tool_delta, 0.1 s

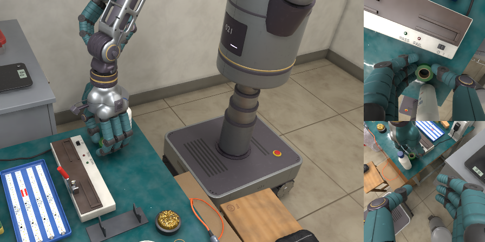R -223 659 1234, -10 82 -57, -98 1 18, 76, tips 0 -54 232, 37 51 234, 0 51 234, -37 51 234. L -191 876 926, -4 99 -11, -76 4 65, 44, tips 0 37 230, 37 -28 232, 0 -36 234, -37 -37 234. Camera 907, 6 63 77, 100 -9 0

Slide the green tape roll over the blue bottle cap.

Rt500499500i500499500m500500500r500500500 L500500501500500500485t500489498i500499501m500508498r500511498
